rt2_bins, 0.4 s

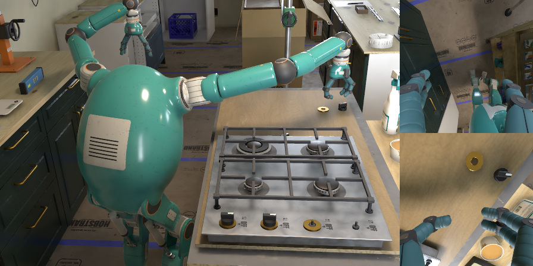R 429 -702 118, 0 0 -100, 76 -65 0, 48, tips 0 -33 130, 12 32 131, -12 32 131. L 446 242 231, 0 1 -100, 0 -100 -1, 126, tips 0 75 145, 12 -74 147, -12 -74 147. Base. Camera -1376 -911 868, 81 37 -45, 40 -92 -5

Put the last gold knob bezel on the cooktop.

0 128 128 128 128 128 128 156 128 128 128 128 128 128 128 128 128 128 128 128 128 128 128 0 128 128 128 128 128 128 128 128 128 135 131 155
